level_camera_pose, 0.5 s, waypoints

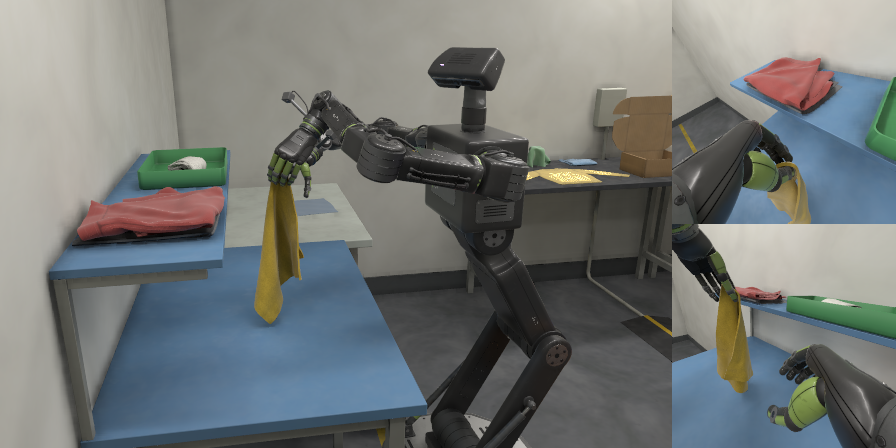R -124 461 1699, 7 79 -61, -84 -28 -47, 47, tips 15 16 125, 21 78 125, 4 78 126, -13 78 122, -28 80 110. L -159 354 1456, -42 88 20, 38 -2 92, 3, tips 15 -38 125, 21 -56 125, 4 -55 125, -12 -50 122, -27 -52 109. Base. Camera 1574, 0 31 95, 100 1 0
R469615675507579439416472453047t500500500i500500500m500500500r500500500l500500500 L460589614458588520538498592003t500500500i500500500m500500500r500500500l500500500 B500500500

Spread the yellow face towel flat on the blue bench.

R468622671494569428405473483047 L457588616456589509517498599002t500499500i500501500
